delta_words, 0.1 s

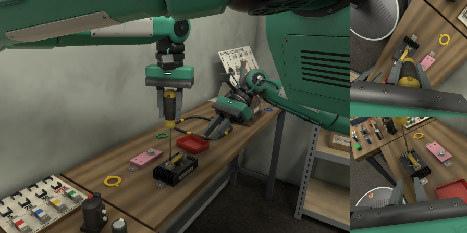R 104 312 676, -65 63 -41, -53 1 85, 24. L -14 222 610, -1 100 0, -98 -1 21, 31. Camera 414, 0 35 94, 100 0 0

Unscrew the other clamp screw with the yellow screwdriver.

R right 0 L right 1 down 3 ccw 27 close 31
